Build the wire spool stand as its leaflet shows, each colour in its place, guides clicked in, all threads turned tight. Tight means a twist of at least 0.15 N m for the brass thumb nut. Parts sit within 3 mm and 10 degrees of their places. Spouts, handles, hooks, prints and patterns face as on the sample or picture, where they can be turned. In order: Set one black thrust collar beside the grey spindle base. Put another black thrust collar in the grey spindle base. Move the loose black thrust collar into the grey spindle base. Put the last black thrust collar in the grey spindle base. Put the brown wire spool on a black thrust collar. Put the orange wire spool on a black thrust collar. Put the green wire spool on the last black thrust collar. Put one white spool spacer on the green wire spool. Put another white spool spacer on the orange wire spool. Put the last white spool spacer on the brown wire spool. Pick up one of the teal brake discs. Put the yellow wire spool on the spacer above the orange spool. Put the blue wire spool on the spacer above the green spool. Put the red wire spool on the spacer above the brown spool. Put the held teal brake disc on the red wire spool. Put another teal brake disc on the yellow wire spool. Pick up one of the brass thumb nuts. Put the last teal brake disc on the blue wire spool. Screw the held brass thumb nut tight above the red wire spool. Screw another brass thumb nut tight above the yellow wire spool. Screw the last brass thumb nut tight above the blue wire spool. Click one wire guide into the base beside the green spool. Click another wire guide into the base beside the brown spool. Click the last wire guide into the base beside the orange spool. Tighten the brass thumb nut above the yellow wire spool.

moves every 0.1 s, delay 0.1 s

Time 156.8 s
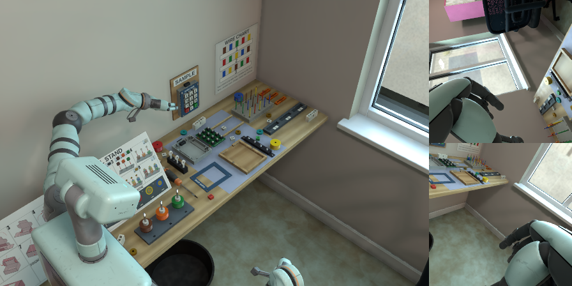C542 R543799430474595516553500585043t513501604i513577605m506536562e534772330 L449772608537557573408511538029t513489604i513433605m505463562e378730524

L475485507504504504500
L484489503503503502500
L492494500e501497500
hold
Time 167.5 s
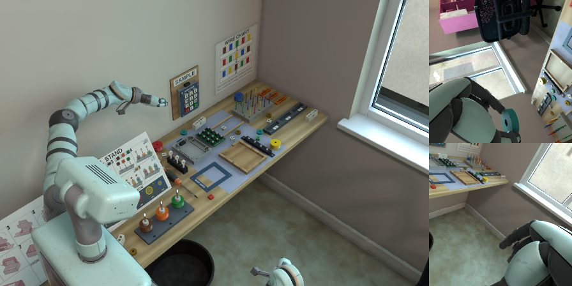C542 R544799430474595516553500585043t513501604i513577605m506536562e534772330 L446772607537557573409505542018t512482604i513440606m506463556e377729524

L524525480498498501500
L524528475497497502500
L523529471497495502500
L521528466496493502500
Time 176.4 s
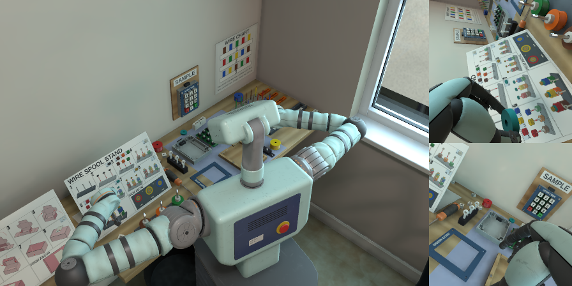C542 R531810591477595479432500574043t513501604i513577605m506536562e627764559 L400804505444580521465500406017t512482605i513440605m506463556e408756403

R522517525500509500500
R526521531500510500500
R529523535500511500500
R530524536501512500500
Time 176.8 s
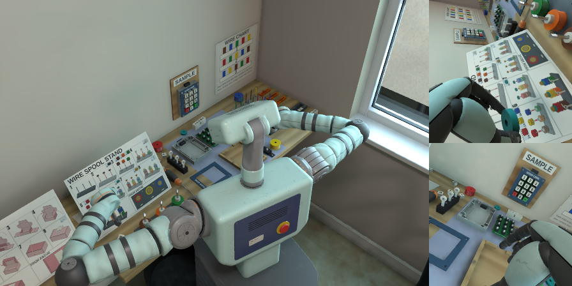C542 R542819604474595482444500583043t513501604i513577605m506536562e629766556 L400804505444580521465500406017t512482605i513440605m506463556e408756403

R530524536501512499500
R529524536501512499500
R529524535501512500500
R529524535501512500500
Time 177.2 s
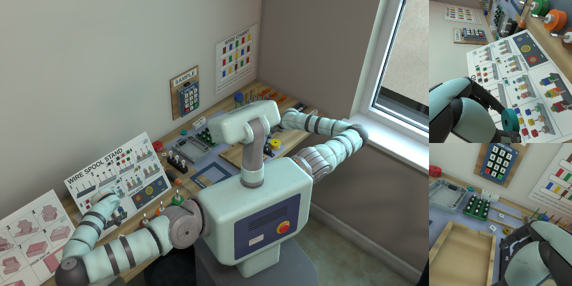C542 R554831621471595487460500592043t513501604i513577605m506536562e628771556 L400804505444580521465500406017t512482605i513440605m506463556e408756403

R529524536500512499500
R529523536500512499500
R528523534501512500500
R523523529501510500500
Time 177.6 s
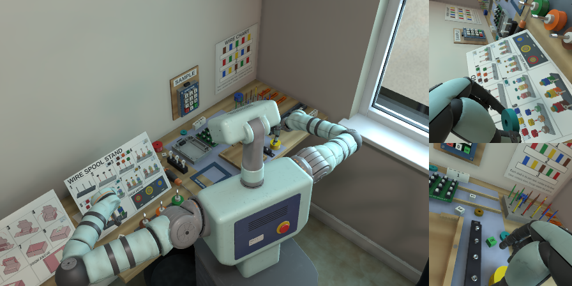C542 R567842637469595492477501597043t513501604i513577605m506536562e623779558 L400804505444580521465500406017t512482605i513440605m506463556e408756403

R517522521501508499500
R510518512501505499500
R504513504
R500506500
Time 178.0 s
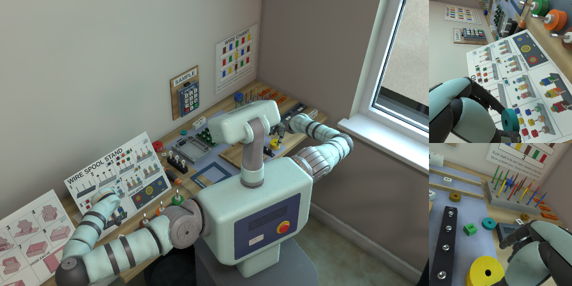C542 R572850643469595495484501599043t513501604i513577605m506536562e618785559 L400804505444580521465500406017t512482605i513440605m506463556e408756403

hold
R500499499
hold
R500499499t500502500i500498500
R500503499t500506500i500496500
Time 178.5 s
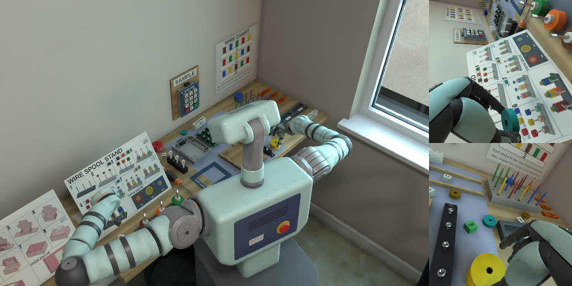C542 R572851643470595495484500599042t513502604i513577605m506536562e618785559 L400804505444580521465500406017t512482605i513440605m506463556e408756403

R501508499t500502500i500498500
R501509499
R500508499t500503500i500497500
R500506499t500505500i500495500
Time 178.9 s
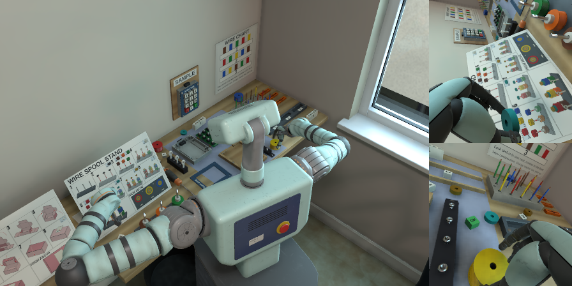C542 R572855643470595495484500599037t513505604i513574605m506536562e616788559 L400804505444580521465500406017t512482605i513440605m506463556e408756403

Ri500495500
Rt500505500i500495500
Rt500504500i500495500
Rt500500501i500499500
Rt500504500i500496500
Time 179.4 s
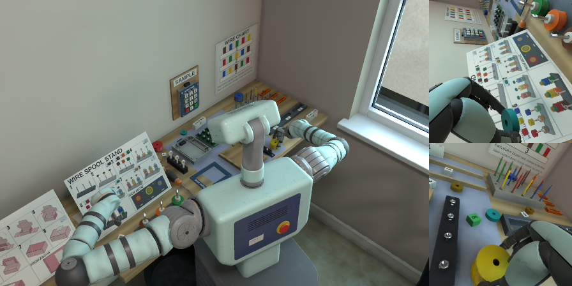C542 R572856643470595495484500599030t512509604i513569605m506536562e616788559 L400804505444580521465500406017t512482605i513440605m506463556e408756403

Rt501509499i501492499m500500498
Rt501512499i501489499m500500497
hold
R500492499t501512499i501488499m500500497
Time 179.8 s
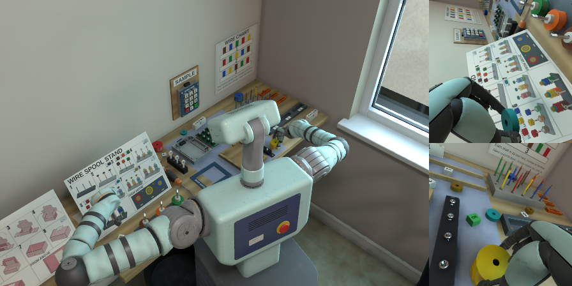C542 R572856643470595495484500599029t513511604i513568605m506536559e616788559 L400804505444580521465500406017t512482605i513440605m506463556e408756403

R500484499
R498473497m500500497
R494462494500499501500
R487457487500497501500
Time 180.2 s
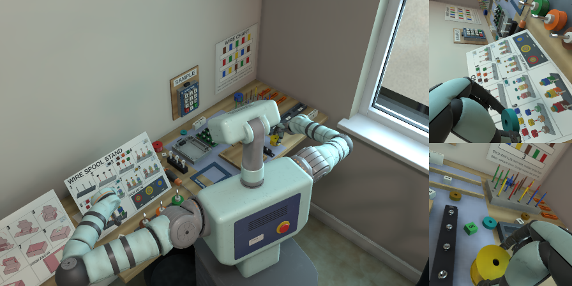C542 R571846642470595495484500599029t513511605i513567605m506536556e620782559 L400804505444580521465500406017t512482605i513440605m506463556e408756403

R479458480500496500500m500500498
R470467473500494500500
R464478468500492500500
R461487466499492500500m500501498
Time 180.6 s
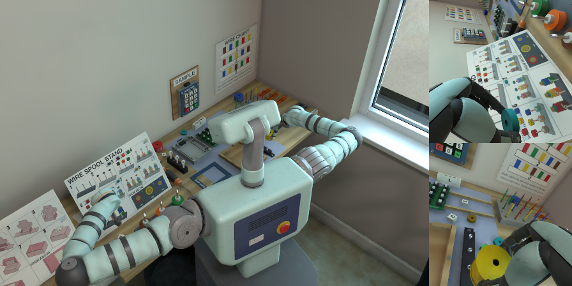C542 R559832631471595493475500597029t513511605i513567605m506537554e625774558 L400804505444580521465500406017t512482605i513440605m506463556e408756403

R460492465499492501500
R459494465500491501500
R460495464500491501500
R460495464499492501500
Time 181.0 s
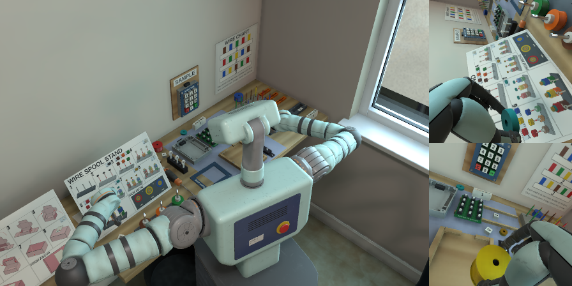C542 R541830616471595489464500593029t513511605i513567605m506537553e624776559 L400804505444580521465500406017t512482605i513440605m506463556e408756403

R460495465499492500500
R460494465500492500500
R461495465500492501500
R461495465500492501500
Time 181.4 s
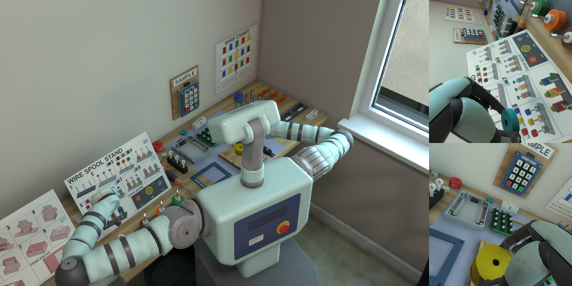C542 R523828600473595486453500588029t513511605i513567605m506537553e617782561 L400804505444580521465500406017t512482605i513440605m506463556e408756403

R461495465500492500500
R460494465499491500500
R460494465499491500500
R461495465500492500500
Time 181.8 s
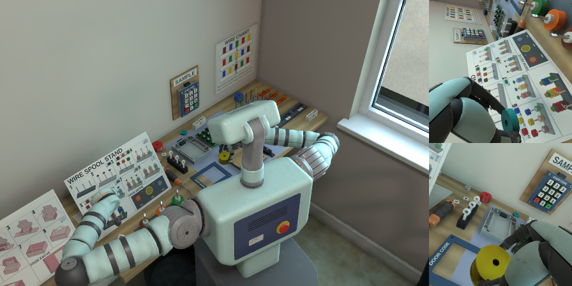C542 R505826585475595482442500581029t513511605i513567605m506537553e604789566 L400804505444580521465500406017t512482605i513440605m506463556e408756403

R461495465500492501500
R461494465500492501500
R462494465500492500500
R462494465500492500500
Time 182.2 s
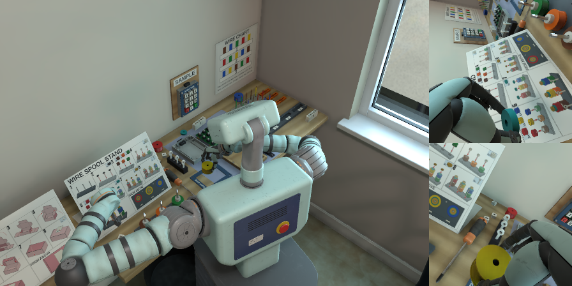C542 R488825569478595479432500574029t513511605i513567605m506537553e587795568 L399804505444580521465500406017t512482605i513440605m506463556e408756403

R461495465500492501500
R461495465500492501500
R461494465500492500500
R462494466500492500500
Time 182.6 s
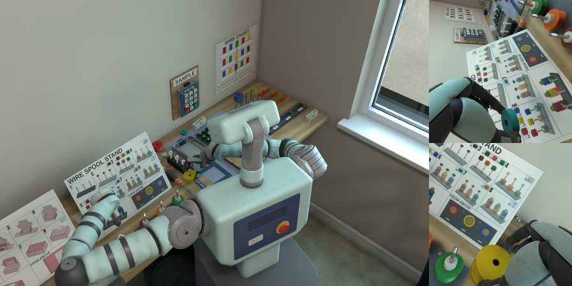C542 R470823554481595477424500565029t513511605i513567605m506537553e567797567 L399804505444580521465500406017t512482605i513440605m506463556e408756403

R462495466499492501500
R463495466499492501500
R465495467500493501500
R471499473500494501500
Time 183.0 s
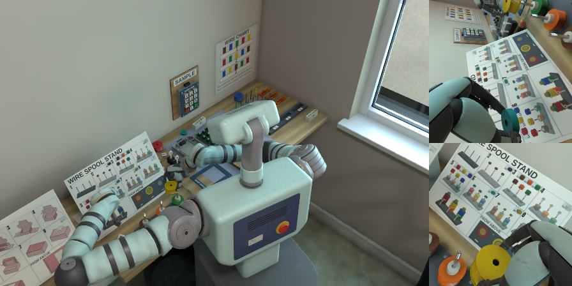C542 R453822539483595474417500555029t513511605i513567605m506537553e548797562 L399804505444580521465500406017t512482605i513440605m506463556e408756403

R479503481500496501500
R489507490500498501500
R497509496
R501506499
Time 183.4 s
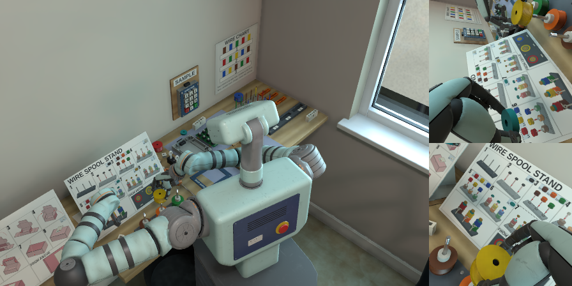C542 R446825533484595474414500552029t513511605i513567605m506537553e542798558 L399804505444580521465500406017t512482605i513440605m506463556e408756403

R502501500500500500500
hold
hold
hold
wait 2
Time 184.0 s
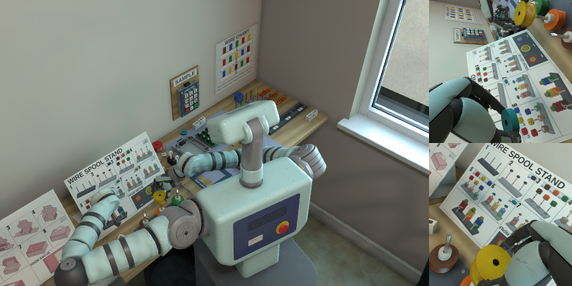C542 R446826533484595474414500552029t513511605i513567605m506537553e542798558 L399804505444580521465500406017t512482605i513440605m506463556e408756403

R502498501
hold
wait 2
R501500500
R501502500
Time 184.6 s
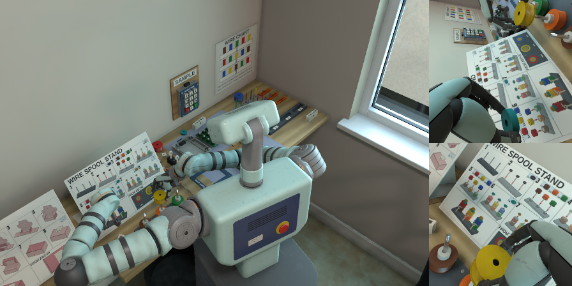C542 R446826533484595474414500552029t513511605i513567605m506537553e543798558 L399804505444580521465500406017t512482605i513440605m506463556e408756403

R502504500
R502505499
R501507499
R501510500
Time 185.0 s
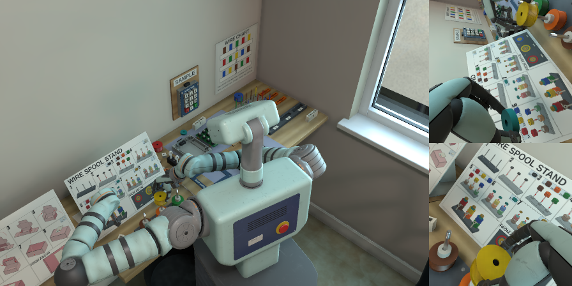C542 R446829533484595474414500552029t513511605i513567605m506537553e543799557 L399804505444580521465500406017t512482605i513440605m506463556e408756403

R502517500
R502522500
R501519499
R501512499t500509499i500491499
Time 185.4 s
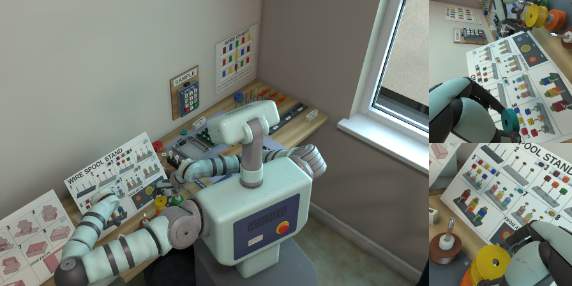C542 R446837533484595473414500552029t513510605i513567606m506537553e545803555 L399804505444580521465500406017t512482605i513440605m506463556e408756403

R501506500t500503500i500497500
Rt500499500i500501500
Rt500499500i500501500
Rt500498500i500502500
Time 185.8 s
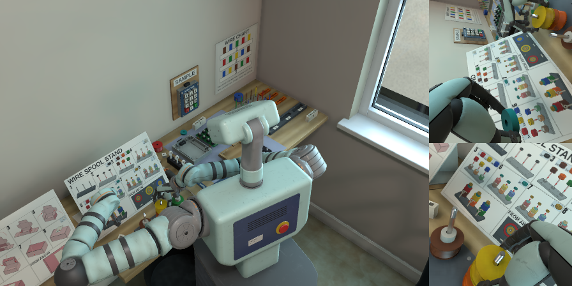C542 R446840533484595473414500552033t513508605i513569606m506537553e545804554 L399804505444580521465500406017t512482605i513440605m506463556e408756403

Rt500498500i500502500
Rt500495500i500506500m500500502
Rm500499505
Rm500500505
R502496499t500497500i500503500m500500505
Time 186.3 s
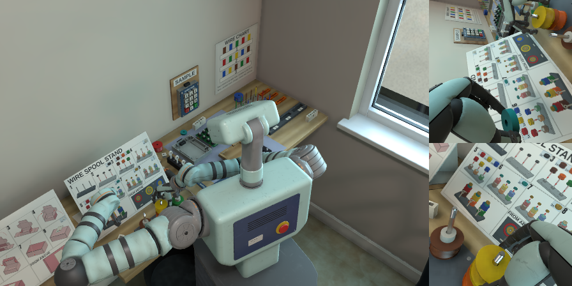C542 R446840533484595473414500552039t513504605i513575606m506537557e545804554 L399804505444580521465500406017t512482605i513440605m506463556e408756403

R503490499m500500505
R508484499e503493508
R519478498
R529475498
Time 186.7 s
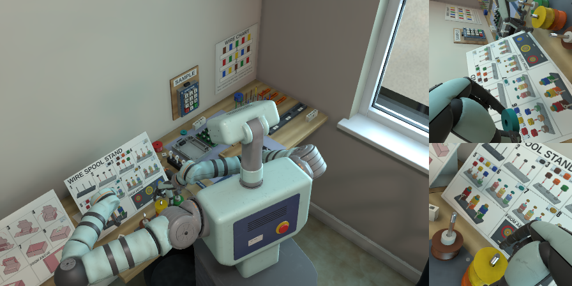C542 R450834533484595474414500552043t513502605i513577606m506537561e547802558 L399804505444580521465500406017t512482605i513440605m506463556e408756403

R536477497m499500501
R534482497
R524487498
R514493498
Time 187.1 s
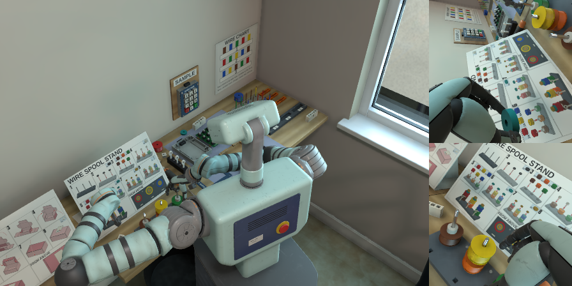C542 R463826532484595474415500552043t513502605i513577606m505537562e557801562 L400804505444580521465500406017t512482605i513440605m506463556e408756403

R506497499
hold
hold
hold
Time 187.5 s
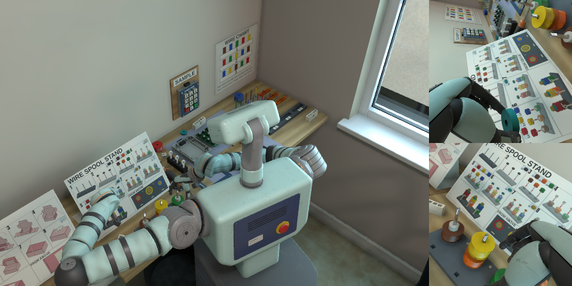C542 R464826532484595474414500552043t513502605i513577606m505537562e558801562 L399804505444580521465500406017t512482605i513440605m506463556e408756403

B500498502
B500493507
B501484516
B501475525
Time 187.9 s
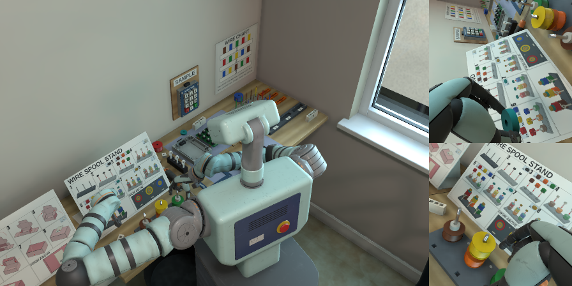C542 R465826532485595473413500550043t513502605i513577606m505537562e558801565 L400805503444580520467500406017t512482605i513440605m506463556e412756402

B501467533
B502459541
B503452548
B504446554
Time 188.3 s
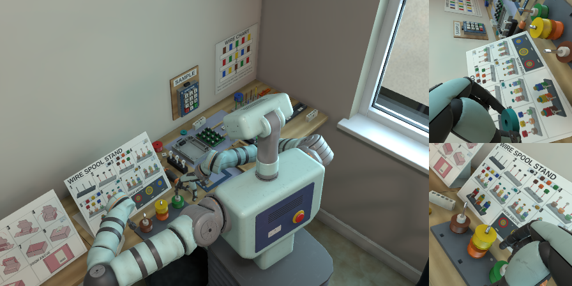C542 R473826533488595472408500539043t513502605i513577606m505537562e561801577 L412804497441580513479500402017t512482605i513440605m506463556e435755398

B505442559
B505437563
B505434566
B506433568
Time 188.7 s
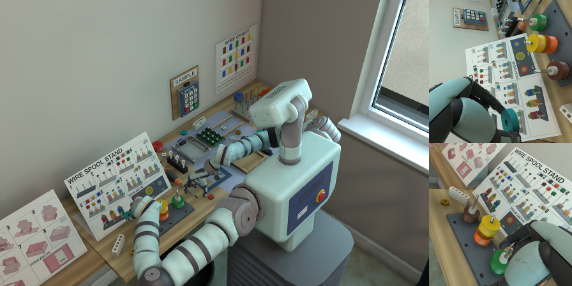C542 R483826538494595470402500520043t513502605i513577606m505537562e561801598 L431804491440580501498500400017t512482605i513440605m506463556e472755398

B506432569
B505433568
B505435566
B505438563
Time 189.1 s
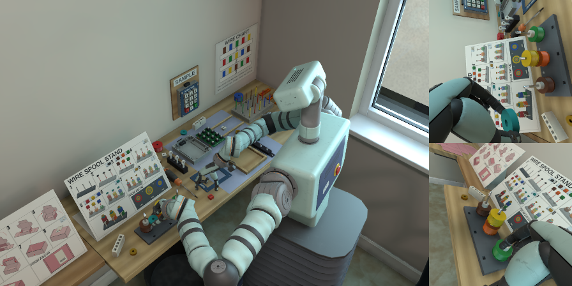C542 R493826544500595469400500499043t513502605i513577606m505537562e556801619 L452804488441580488519500402017t512482605i513440605m506463556e512756405

B505441559
B504446554
B503453548
B502460540
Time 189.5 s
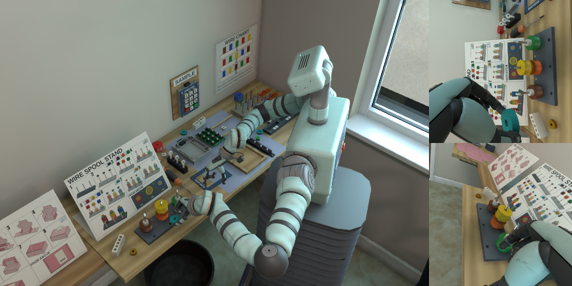C542 R500826551506595469402500482043t513502605i513577606m505537562e550801635 L469804489444580478535500406017t512482605i513440605m506463556e542756417

B502467532
B501475525
B501484516
B500493507
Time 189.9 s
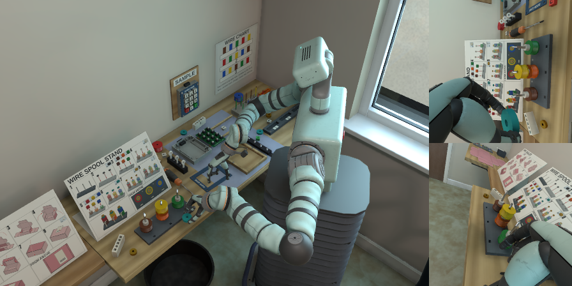C542 R503826555508595470403500475043t513502605i513577606m505537562e546801643 L477804490446580474543500410017t512482605i513440605m506463556e556756425

hold
hold
hold
hold
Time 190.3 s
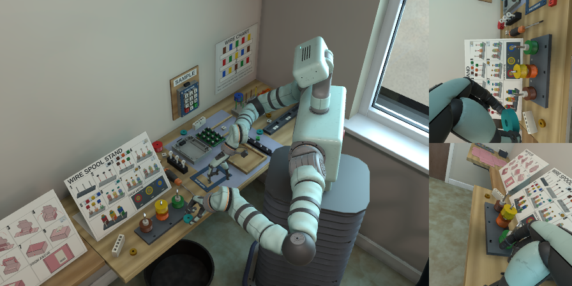C542 R503826554508595470403500474043t513502605i513577606m505537562e546801643 L477804489446580474543500410017t512482605i513440605m506463556e556756425

hold
hold
hold
hold
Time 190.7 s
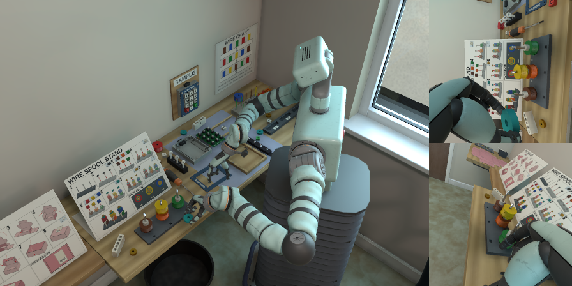C542 R503826555508595470403500474043t513502605i513577606m505537562e546801643 L477804490446580474543500410017t512482605i513440605m506463556e556756425

R501498506500501500500
R502498515500502500500
R502499529500503500500
R503499540500505500500
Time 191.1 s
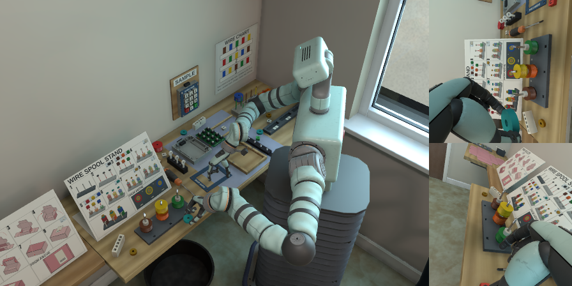C542 R503826561507595470403500477043t513502605i513577606m505537562e549801648 L477804489446580474543500410017t512482605i513440605m506463556e556756425

R503498548500507500500
R503498552500507500500
R503499554500507500500
R502499554500507500500
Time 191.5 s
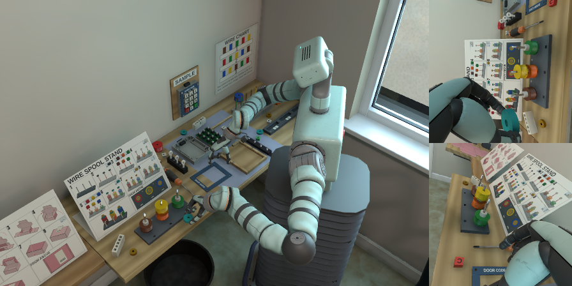C542 R504826584504595469401500487043t513502605i513577606m505537562e561798665 L477804490446580474543500410017t512482605i513440605m506463556e556756425

R502498554501507500500
R503498554501507500500
R503499553500507500500
R503499553500507500500
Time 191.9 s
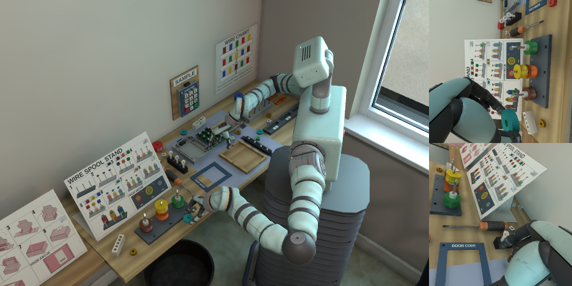C542 R504825608501595469400500498043t513502605i513577606m505537562e576790678 L477804490446580474543500410017t512482605i513440605m506463556e556756425

R503499554500507500500
R503498554500507500500
R504498553501508500500
R506499553501508500500
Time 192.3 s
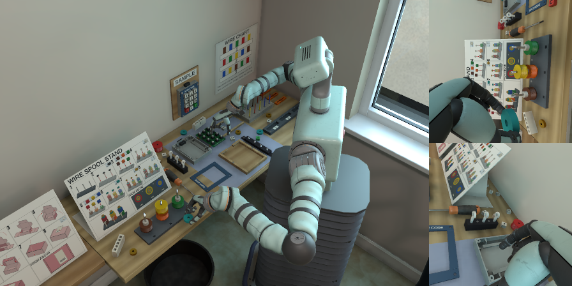C542 R505825632497595469400500509043t513502605i513577606m505537562e590779687 L477804490446580474543500410017t512482605i513440605m506463556e556756425

R507499553500507500500
R508498553500507500500
R509499553501507500500
R510499552501507500500
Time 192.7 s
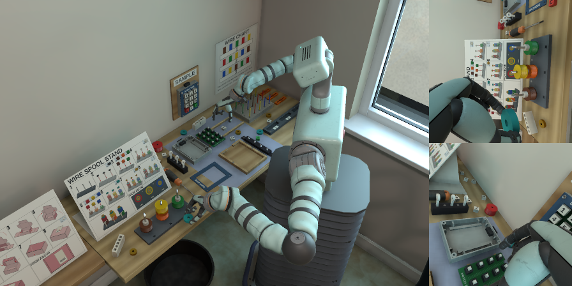C542 R508825655494595470402500520043t513502605i513577606m505537562e601767690 L477804490446580474543500410017t512482605i513440605m506463556e556756425

R512498552500508500500
R513498552500508500500
R515499551500507500500
R516499551501507500500
